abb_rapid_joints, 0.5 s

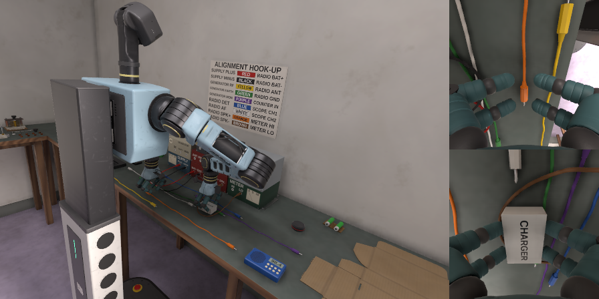R joints 45 52 -88 120 48 -76 67, 314 -166 803, 0 0 -100, 99 10 0, 40, tips 19 -28 113, 19 28 114, -19 28 113, -19 -28 113. L joints 37 45 -95 130 34 -85 90, 215 110 802, 0 1 -100, -100 0 0, 20, tips 19 18 109, 19 -18 109, -19 -18 109, -19 17 109. Torso joints 760. Base. Camera -402 -761 1403, 76 57 -32, 62 -78 10
T_ROB_R: MoveAbsJ [45.1,52.3,-87.7,120.3,48.5,-76.4,66.9], vmax, fine, tool0;
T_ROB_R: g_MoveTo 40.1;
T_ROB_R: Set_thumb [18.6,-27.9,112.7];
T_ROB_R: Set_index [18.6,28.3,113.7];
T_ROB_R: Set_middle [-18.6,28.1,113.5];
T_ROB_R: Set_ring [-18.6,-28.1,113.2];
T_ROB_L: MoveAbsJ [37.3,44.8,-94.8,130.5,33.7,-84.8,90.1], vmax, fine, tool0;
T_ROB_L: g_MoveTo 19.5;
T_ROB_L: Set_thumb [18.6,17.7,109.1];
T_ROB_L: Set_index [18.6,-18.1,108.9];
T_ROB_L: Set_middle [-18.6,-17.8,108.9];
T_ROB_L: Set_ring [-18.6,17.4,109.2];
Set_torso [759.7];
Set_base [0.0,0.0,0.0];

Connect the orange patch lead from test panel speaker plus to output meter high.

T_ROB_R: MoveAbsJ [45.7,53.4,-87.2,122.9,49.3,-77.9,67.7], vmax, fine, tool0;
T_ROB_R: g_MoveTo 25.3;
T_ROB_R: Set_thumb [18.6,-22.8,111.0];
T_ROB_R: Set_index [18.6,19.8,110.9];
T_ROB_R: Set_middle [-18.6,19.5,110.7];
T_ROB_R: Set_ring [-18.6,-20.2,110.4];
T_ROB_L: g_MoveTo 19.3;
T_ROB_L: Set_thumb [18.6,17.9,109.1];
T_ROB_L: Set_index [18.6,-17.8,108.8];
T_ROB_L: Set_middle [-18.6,-17.5,108.7];
T_ROB_L: Set_ring [-18.6,17.3,109.3];
Set_base [0.1,0.0,0.0];
